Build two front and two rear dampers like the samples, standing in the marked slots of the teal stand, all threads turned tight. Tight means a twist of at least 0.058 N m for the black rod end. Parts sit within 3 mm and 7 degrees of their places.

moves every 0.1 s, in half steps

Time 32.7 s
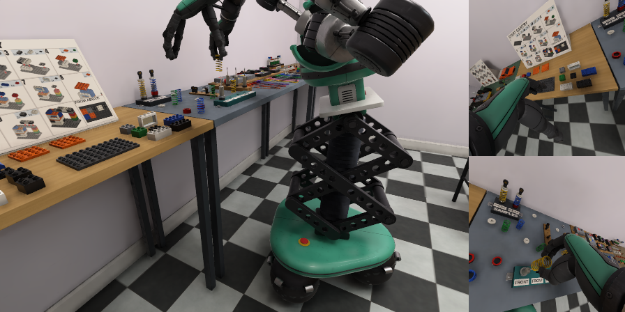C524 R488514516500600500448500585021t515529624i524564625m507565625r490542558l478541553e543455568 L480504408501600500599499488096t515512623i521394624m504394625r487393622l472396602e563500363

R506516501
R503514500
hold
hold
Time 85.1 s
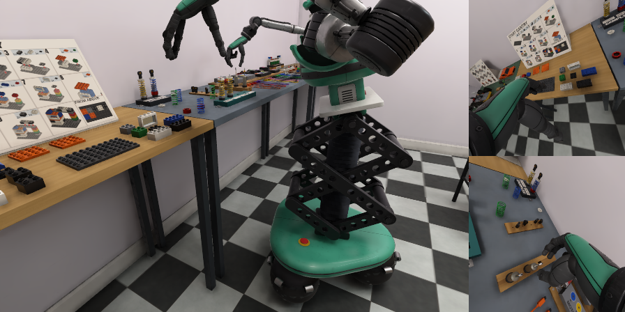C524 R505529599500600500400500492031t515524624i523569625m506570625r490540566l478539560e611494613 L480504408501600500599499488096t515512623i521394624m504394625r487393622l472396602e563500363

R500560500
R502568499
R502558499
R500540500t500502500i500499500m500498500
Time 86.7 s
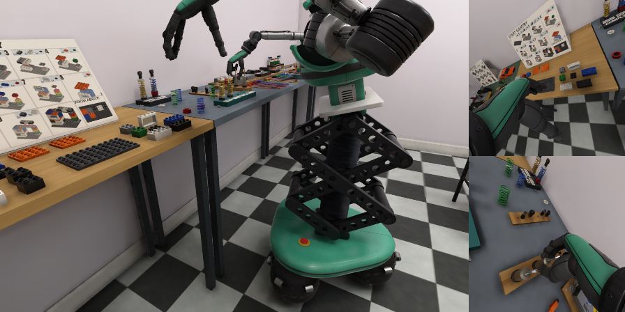C524 R505544599500600500400500492013t516533624i523561625m506561625r490540564l479539558e612496613 L480504408501600500599499488096t515512623i521394624m504394625r487393622l472396602e563500363

R500476500i499493498m499493497r500500497l501500497
R502460499500506500500i499492498m499492497r500500497
R500448497500516500500l500500498
R500442490500526500500r500500497l500500498
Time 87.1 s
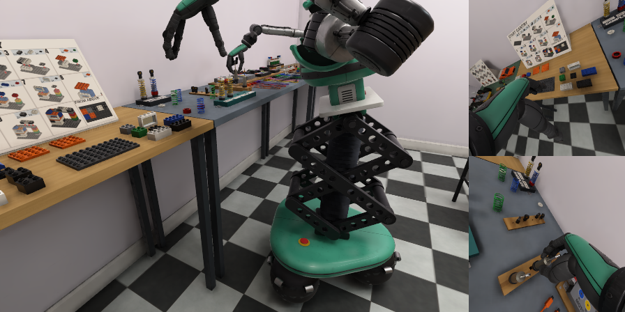C524 R505535599500600500400500499012t516533624i524560625m506560625r490540561l479539555e612495613 L480504408501600500599499488096t515512623i521394624m504394625r487393622l472396602e563500363

R501444479500534500500
R500452467500538500500r500501497l500501498
R500458457500538500500
R501468449500538497500
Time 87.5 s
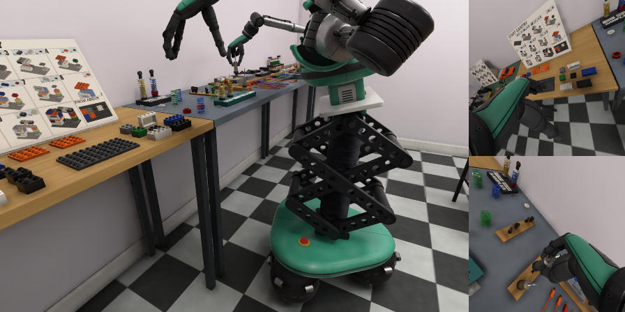C524 R505525592500600500403500526012t516533624i524560625m506560625r490541558l479540553e609492614 L480504408501600500599499488096t515512623i521394624m504394625r487393622l472396602e563500363

R501478444499538498500r499501498l500501498
R501486442500538500500
R501492439500538500500e448460497
R501498439500538500500t500513496r500502499l500501499e440456493
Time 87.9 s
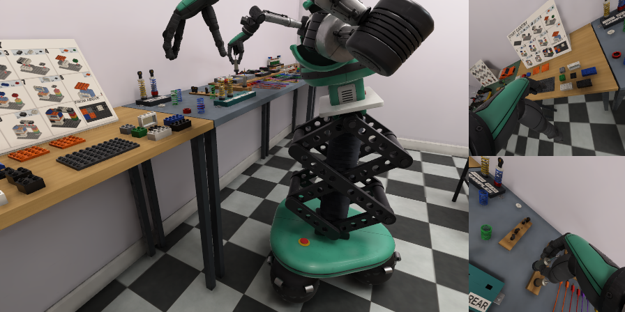C524 R505523579500600500414500551012t516533624i524560625m506560625r490542556l478541551e599486614 L480504408501600500599499488096t515512623i521394624m504394625r487393622l472396602e563500363

R500500440500538500500e433452488
R500506440499538498500
R501508439500538500500
R502512440500538500500
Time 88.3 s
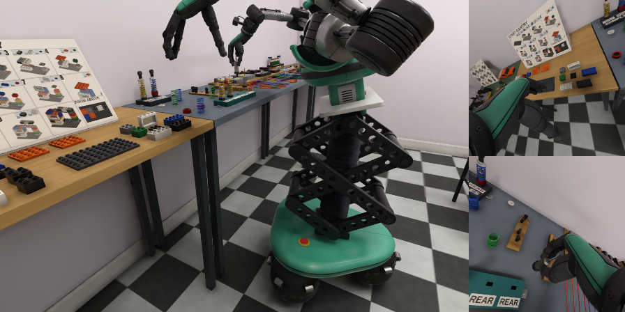C524 R505524567501600501431500573012t515533624i524560625m506560625r490543556l478542551e584476611 L480504408501600500599499488096t515512623i521394624m504394625r487393622l472396602e563500363

R501514442500538500500
R501518442499538498500
R499520443499538498500e421470455
R501524444500538500500e427464447
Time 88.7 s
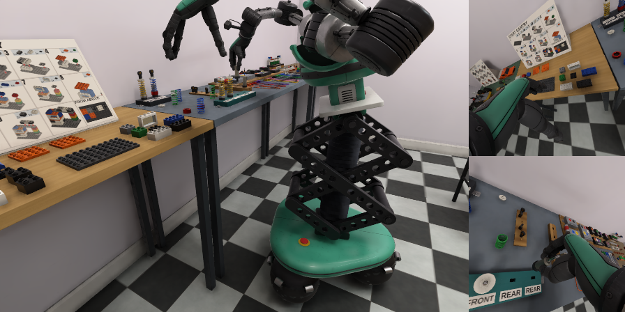C524 R505528555501600500454500589012t515533624i524560625m506560625r490543556l478542551e567470603 L480504408501600500599499488096t515512623i521394624m504394625r487393622l472396602e563500363

R502526446500538500500e436454438
R503532450498538501500e442458433
R500534457498538501500e448466434
R500536470500532500500e459480449
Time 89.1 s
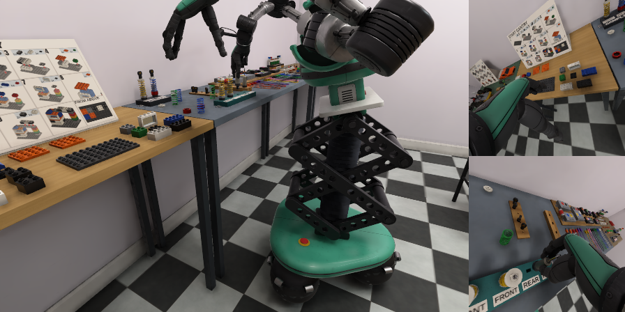C524 R506534546501600500477500597012t515533624i524560625m506560625r490543556l478542551e554462590 L480504408501600500599499488096t515512623i521394624m504394625r487393622l472396602e563500363

R500530483500524500500e472490466
R500516493e485500484
R502504499
hold
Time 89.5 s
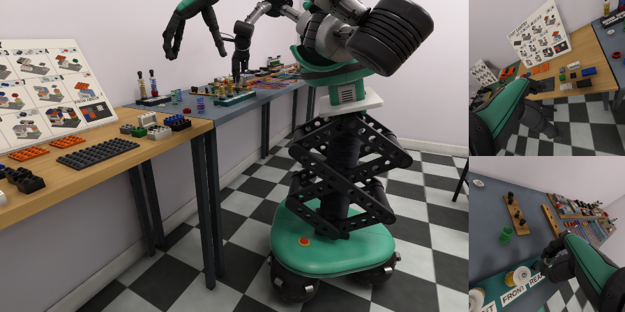C524 R506538543501600501487500599012t515533624i524560625m506560625r490543556l478542551e550461585 L480504408501600500599499488096t515512623i521394624m504394625r487393622l472396602e563500363

hold
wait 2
R500500500
R499504498504500502500
R499506498507500502500
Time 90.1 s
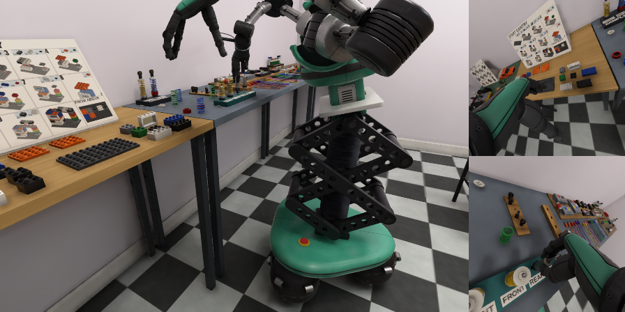C524 R505539544500600501487499599012t515533624i524560625m506560625r490543556l478542551e550461585 L480504408501600500599499488096t515512623i521394624m504394625r487393622l472396602e563500363

R500508497
R502508499
R500508500
R500508500
